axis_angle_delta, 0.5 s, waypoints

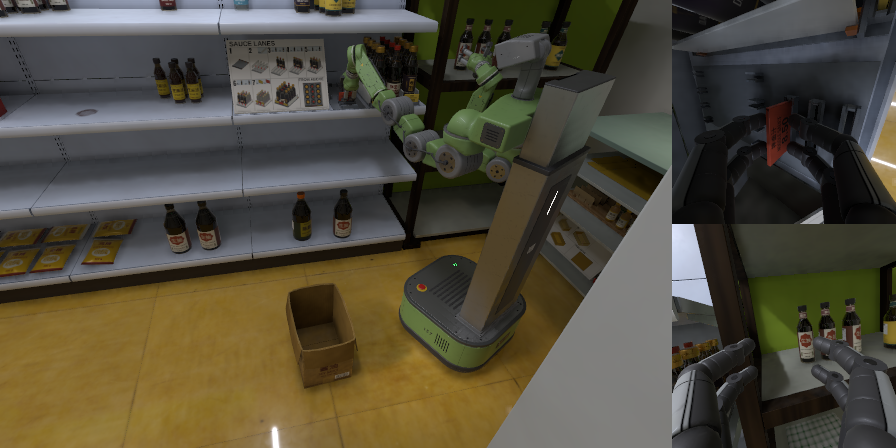R 450 -327 1155, 77 -61 17, -60 -79 -11, 64, tips 18 -40 146, 18 40 147, -18 41 146, -18 -40 147. L 802 74 947, 52 -25 -82, -74 36 -57, 22, tips 19 12 146, 18 -26 147, -18 -27 147, -18 11 147. Base. Camera -497 1189 1489, 61 -51 -60, -62 -78 3

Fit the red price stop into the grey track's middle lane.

right position: 0.0 0.0 0.0; gripper: 6.4; thumb: 0.0 0.0 0.0; index: 0.0 0.0 0.0; middle: 0.0 0.0 0.0; ring: 0.0 0.0 0.0
left position: -0.1 0.0 -0.5; gripper: 1.3; thumb: 0.0 -0.9 -0.3; index: 0.0 0.5 0.0; middle: 0.0 0.5 0.0; ring: 0.0 -0.2 0.0
base: 0.0 0.0 0.0
